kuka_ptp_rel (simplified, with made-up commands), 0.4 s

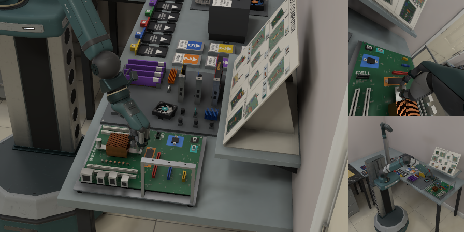R joints -50 56 80 6 0, 495 533 57, 0 0 -100, 65 76 0, 1, tips 9 34 125, 23 56 126, 7 45 69. Torso joints 624. Base. Camera 1638 796 1040, -79 -11 -60, -16 99 2

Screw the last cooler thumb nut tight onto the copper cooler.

GRIP(0.0)
SET_thumb({thumb_x 2.7, thumb_y 1.2, thumb_z -0.9})
SET_index({index_x -2.2, index_y 0.2, index_z 0.2})
